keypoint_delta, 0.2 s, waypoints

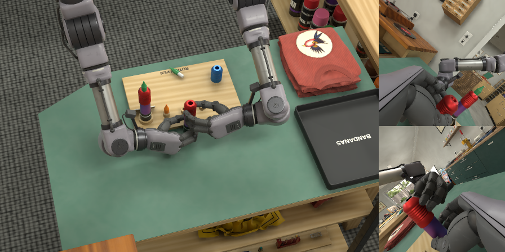R 34 1462 977, 61 23 76, 78 -1 -62, 22, tips 16 27 124, 22 65 124, 5 64 125, -12 43 55, -28 40 51. L 46 1398 974, -79 25 55, 57 -1 82, 28, tips 13 -25 124, 22 -69 126, 5 -67 125, -12 -42 56, -28 -39 51. Base. Camera 2321, 2 83 55, 100 -3 0

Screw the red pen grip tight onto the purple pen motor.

R501502501510499490487500509t509548474i498477490m500481492r500499501l500500500 L518500556441499407482498400t501500500i500498500m500499500r500500500l500500500 B500500500
